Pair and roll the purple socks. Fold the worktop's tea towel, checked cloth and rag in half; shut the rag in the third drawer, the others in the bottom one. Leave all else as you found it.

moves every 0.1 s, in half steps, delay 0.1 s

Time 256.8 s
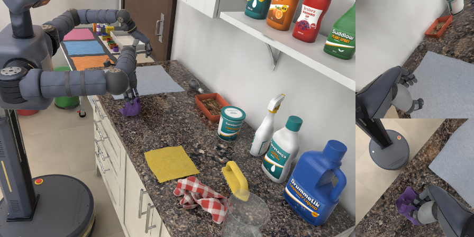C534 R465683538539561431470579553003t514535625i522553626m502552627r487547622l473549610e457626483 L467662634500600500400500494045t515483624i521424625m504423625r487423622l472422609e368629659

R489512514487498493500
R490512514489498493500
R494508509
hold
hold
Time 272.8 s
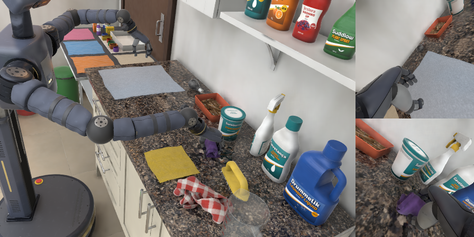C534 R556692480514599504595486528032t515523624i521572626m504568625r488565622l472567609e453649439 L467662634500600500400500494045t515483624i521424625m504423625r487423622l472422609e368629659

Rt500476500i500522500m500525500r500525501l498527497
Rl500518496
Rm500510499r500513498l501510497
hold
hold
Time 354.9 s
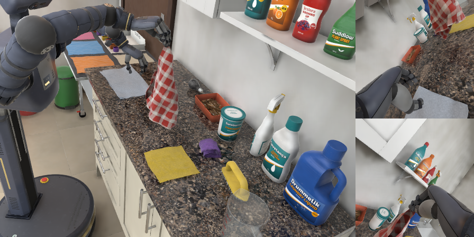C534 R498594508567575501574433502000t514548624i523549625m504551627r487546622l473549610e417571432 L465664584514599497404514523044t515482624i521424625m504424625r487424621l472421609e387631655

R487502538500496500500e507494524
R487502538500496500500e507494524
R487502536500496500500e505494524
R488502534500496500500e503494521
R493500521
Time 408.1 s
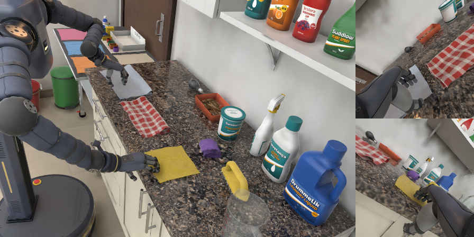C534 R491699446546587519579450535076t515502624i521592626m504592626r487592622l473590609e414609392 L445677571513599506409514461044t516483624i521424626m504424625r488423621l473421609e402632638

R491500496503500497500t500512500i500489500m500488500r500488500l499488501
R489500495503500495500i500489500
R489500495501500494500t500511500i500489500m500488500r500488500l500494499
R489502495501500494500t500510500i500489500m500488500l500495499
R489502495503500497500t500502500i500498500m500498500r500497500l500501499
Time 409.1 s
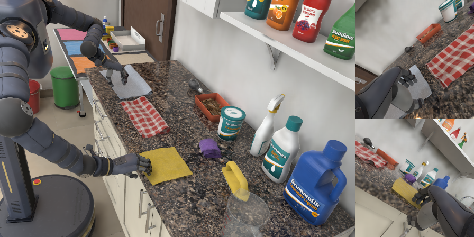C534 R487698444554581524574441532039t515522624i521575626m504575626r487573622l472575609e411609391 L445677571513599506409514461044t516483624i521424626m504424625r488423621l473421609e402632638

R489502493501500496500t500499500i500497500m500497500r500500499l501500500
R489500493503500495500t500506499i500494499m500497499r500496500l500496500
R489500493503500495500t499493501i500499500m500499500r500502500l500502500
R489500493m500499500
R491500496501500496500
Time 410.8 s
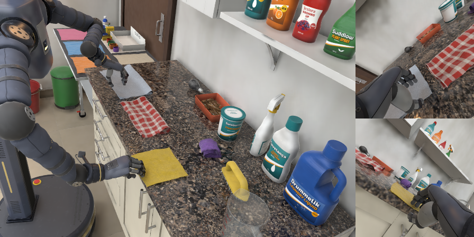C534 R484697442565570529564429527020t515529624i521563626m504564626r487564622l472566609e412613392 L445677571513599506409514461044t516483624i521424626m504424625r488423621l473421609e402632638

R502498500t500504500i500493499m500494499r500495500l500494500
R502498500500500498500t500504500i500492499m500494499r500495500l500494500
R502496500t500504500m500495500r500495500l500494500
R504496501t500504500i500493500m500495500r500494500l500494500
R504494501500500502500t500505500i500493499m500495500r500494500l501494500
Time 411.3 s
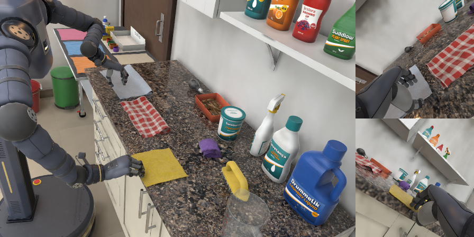C534 R485696442568567530561426526007t515534625i521556626m504556626r487556622l472556609e412613393 L445677571513599506409514461044t516483624i521424626m504424625r488423621l473421609e402632638

R502492500499500504500t500506500i500492499m500494500r500494500l501494500
R502490500496500507500t500506500m500494500r500494500l501495500
R500490500496500509500t500507499i499494498m500493499
R500490500496500509500t500508499
R501492502496500507500t502518494i498490496m501494496
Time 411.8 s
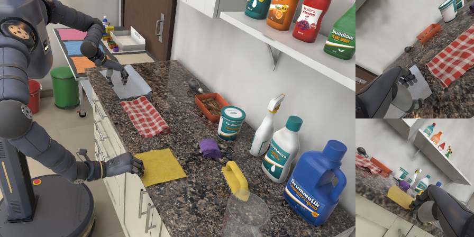C534 R485693443565571528565429528000t514536626i522550625m504551627r487547622l473549610e410610391 L445677571513599506409514461044t516483624i521424626m504424625r488423621l473421609e402632638

Rt504531487i498484493m501491495
R502498500500500502500t506540479i497479489m501488493
Rm501489494
hold
hold
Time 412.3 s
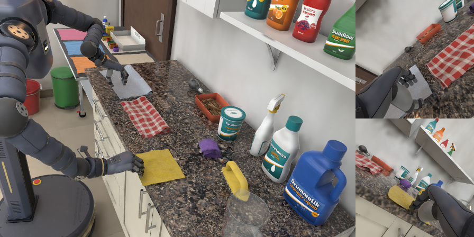C534 R485693443562573527567432529000t514539625i521549625m506550626r487547622l473549610e409609390 L445677571513599506409514461044t516483624i521424626m504424625r488423621l473421609e402632638

hold
Ri496479490
hold
hold
hold
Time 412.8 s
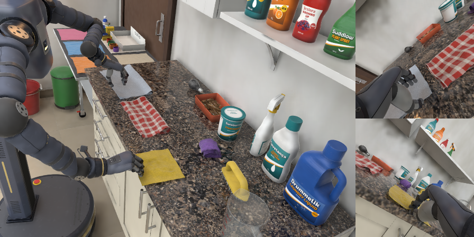C534 R485693443562573527567432529000t515539625i522549625m508550626r487547622l473549610e409609390 L445677571513599506409514461044t516483624i521424626m504424625r488423621l473421609e402632638

R505492503496500509500
R511486505489500520500
R515482506488500526500
R515482508488500526500
R515482508488500524500
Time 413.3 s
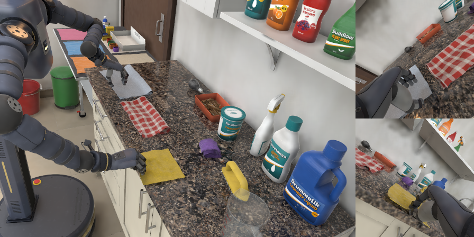C534 R487690443551583522576444533000t515539625i522549625m508550626r487547622l473549610e406604388 L445677571513599506409514461044t516483624i521424626m504424625r488423621l473421609e402632638

R513484505488500524500
R513486505489500522500
R513486507491500521500
R513488507491500521500
R511488507492500519500
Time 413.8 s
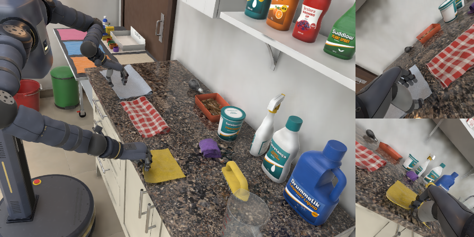C534 R490687445533594513586465537000t515540625i522549625m508551627r487547622l473549610e406602388 L445677571513599506409514461044t516483624i521424626m504424625r488423621l473421609e402632638

R511490507492500519500e525480508 Le500500498
R511490507489500520500
R515488506489500522500
R517488508488500524500e542466520
R519488508488500524500t505536481e549464526
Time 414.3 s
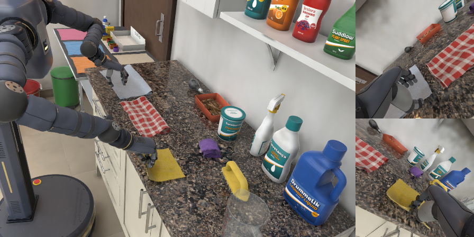C534 R493684446515599505590485540000t515540625i522550625m508551627r487547622l473549610e415595392 L445677571513599506409514461044t516483624i521424626m504424625r488423621l473421609e402632638

R516490510488500526500e551466528
R519490508488500526500e548472530
R520492511488500524500e546474531
R522492511489500522500e546482533
R522490511488500524500e544492533
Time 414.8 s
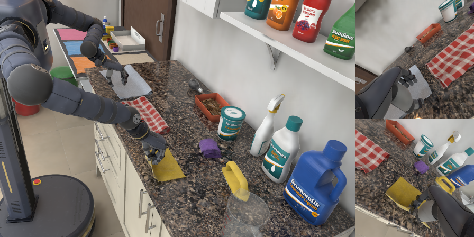C534 R497682448492600494591510540000t515541625i523550626m509551627r487547622l473549610e428587400 L445677571513599506409514461044t516483624i521424626m504424625r488423621l473421609e402632638

R522494511488500524500e545500535
R524496512489500522500e541504534
R526496512491502522500e541510536
R518496510492500517500e532508530
R509498506496500507500e513504513
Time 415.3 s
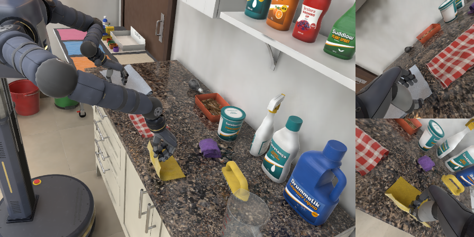C534 R503680451472595485587532538000t515541624i523550626m509552627r487547622l473549610e438589409 L445677571513599506409514461044t516483624i521424626m504424625r488423621l473421609e402632638

hold
hold
hold
R500500500
hold
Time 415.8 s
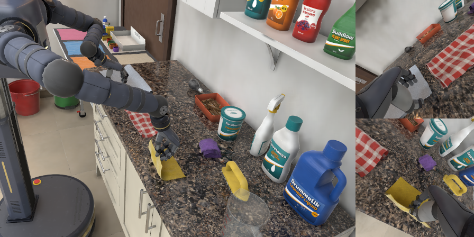C534 R503680451470594484586534538000t515541624i523550626m509552627r487547622l473549610e439589409 L445677571513599506409514461044t516483624i521424626m504424625r488423621l473421609e402632638

R507500504496500507500
R515500508493500513500
R520502511492500517500e533512536
R520504511492500517500e531518536
R519506508492500515500e527516535
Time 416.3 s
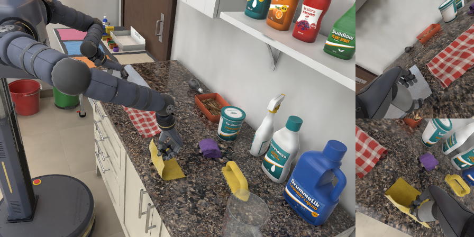C534 R506680453461590480582544536000t515541624i523550626m509552627r487547622l473549610e445591416 L445676571513599506409514461044t516483624i521424626m504424625r488423621l473421609e402632638

R517506508493500513500
R517506508493500511500
R516504510496500509500
R516506510496500509500
R515510508496500509500
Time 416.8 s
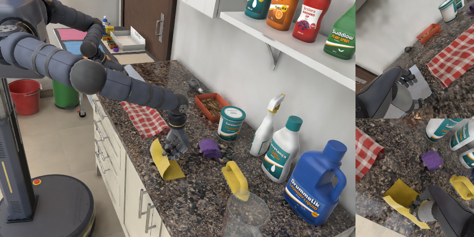C534 R510681455452584475577554534000t515542624i523550626m509552627r487547622l473549610e452595426 L445677571513599506409514461044t516483624i521424626m504424625r488423621l473421609e402632638

R515512506496500507500
R515512508496500507500
R513512507497500505500
R511512507497500505500
R507508504
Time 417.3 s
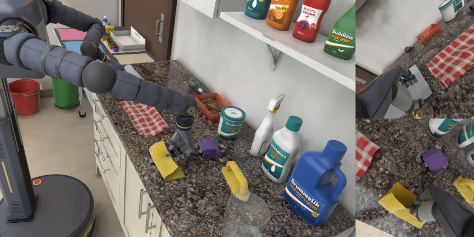C534 R514684456446580472573560532000t515542624i523550626m509552627r487547622l473549610e456600435 L445677571513599506409514461044t516483624i521424626m504424625r488423621l473421609e402632638

hold
hold
hold
hold
hold
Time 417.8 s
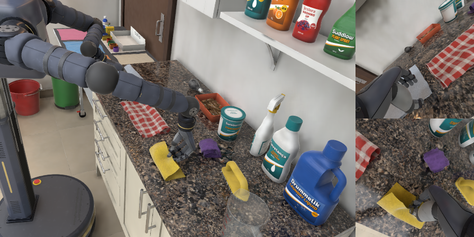C534 R515685457445579472573561531000t515542624i523551626m509552627r487547622l473549610e456600436 L445677571513599506409514461044t516483624i521424626m504424625r488423621l473421609e402632638

hold
R505504503
R509508506
R508512508
R509512506
R507512506
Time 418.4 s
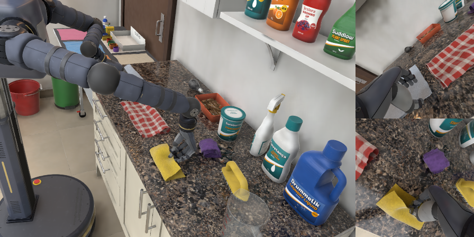C534 R516687458445579472572561531000t515542624i523551626m509552627r487547622l473549610e457603439 L445677571513599506409514461044t516483624i521424626m504424625r488423621l473421609e402632638

R505514503500500498500
R504514501501500496500
R502512500503500495500
R500508500
hold
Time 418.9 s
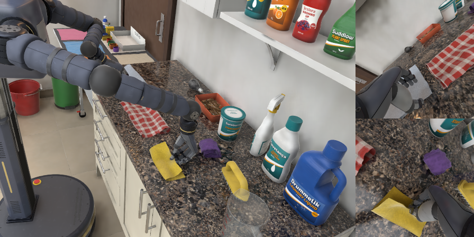C534 R518690459447581473574559532000t515542624i523550626m509552627r487547622l473549610e457605439 L445677571513599506409514461044t516483624i521424626m504424625r488423621l473421609e402632638

hold
hold
R500498500500500498500t504529485i496482492m496489493r500503500l498503500
R498498500501500496500t501507496i498501499m496504498r499514502l496516502
R498496500501500494500t500478501i500525502m498524500r498532502l498529501
R500496502504500493500t501469501i499529500m499527500r500530501l501531500
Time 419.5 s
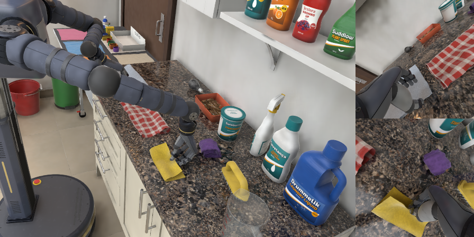C534 R517691459449582474575557533000t513541624i522551626m505555626r487555623l470557611e456604437 L445677571513599506409514461044t516483624i521424626m504424625r488423621l473421609e402632638

R500496502504500491500t502466500i499531498m499522499r501519498
R500496502504500491500t500482499i499517497m499513498r502508498l502511498
R501498502504500491500t500494499i499510498m500508498r501505498l501504499
R504498501504500493500i500507499m500504499e498488491
R506498501504500493500t500501500i500505500m500501500
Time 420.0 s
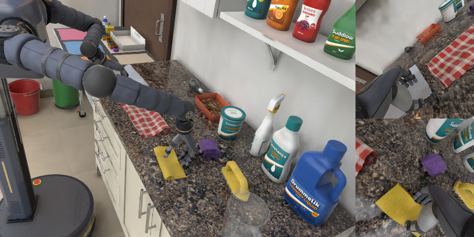C534 R518690459456586476579550534058t515510624i521582625m504582625r488581622l472585610e455602433 L445677571513599506409514461044t516483624i521424626m504424625r488423621l473421609e402632638

R505498503504500491500r500501500
R505496503505500489500
R505496503507500489500i500500501
R505494503507500487500i500498500
R503490503508500483500i500497500
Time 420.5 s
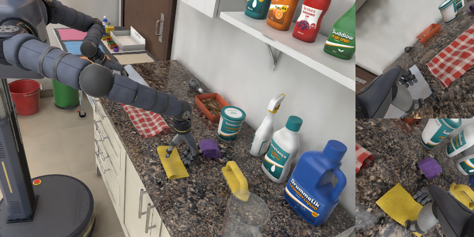C534 R520689460463591480583542537060t515510624i521586625m504583625r488583621l472585609e453599429 L445677571513599506409514461044t516483624i521424626m504424625r488423621l473421609e402632638

R500484502509500479500i500497500
R496480499512500476500
R491474496515500471500
R485470492516500469500e451496431
R478468489515500471500
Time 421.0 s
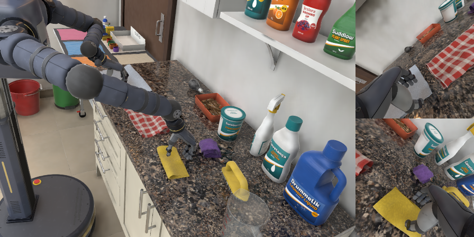C534 R520685461483598489590520540058t515510624i521583625m504583625r488583621l472585609e447596418 L445677571513599505409514461044t516483624i521424626m504424625r488423621l473421609e402632638

R476474488512500474500
R483484494508500485500
hold
hold
R502502500500500500500
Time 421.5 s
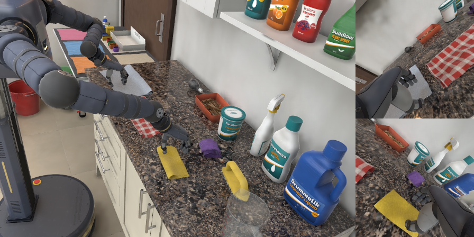C534 R517679459501600498591500540058t515510624i521583625m504583625r488583621l472585609e437596407 L445677571513599506409514461044t516483624i521424626m504424625r488423621l473421609e402632638

hold
R499500498
hold
hold
R488506499499506504500
